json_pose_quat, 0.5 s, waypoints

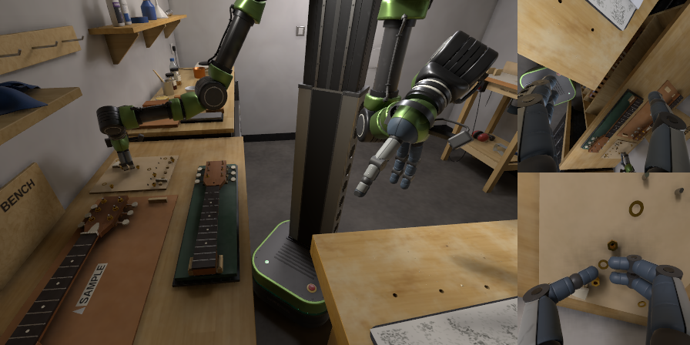R 491 -569 21, -2 -3 -100, 44 90 -3, 13, tips 0 -16 129, 12 14 131, -12 14 131. L 441 323 274, 27 -9 -96, 91 -31 29, 126, tips 0 75 145, 12 -74 147, -12 -74 147. Base. Camera 880 360 557, -67 -49 -56, -58 81 -2
{"right": {"position": [0.491, -0.569, 0.021], "rotation": [0.006, -0.227, -0.974, 0.014], "gripper": 0.013, "thumb": [0.000, -0.016, 0.129], "index": [0.012, 0.014, 0.131], "middle": [-0.012, 0.014, 0.131]}, "left": {"position": [0.441, 0.323, 0.274], "rotation": [0.119, 0.804, 0.577, 0.084], "gripper": 0.126, "thumb": [0.000, 0.075, 0.145], "index": [0.012, -0.074, 0.147], "middle": [-0.012, -0.074, 0.147]}, "base": [0.000, 0.000, 0.000]}

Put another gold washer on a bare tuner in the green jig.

{"right": {"position": [0.493, -0.568, 0.007], "rotation": [0.006, -0.226, -0.974, 0.013], "gripper": 0.014, "index": [0.012, 0.013, 0.131]}, "left": {"position": [0.441, 0.323, 0.273], "rotation": [0.113, 0.807, 0.574, 0.085]}}
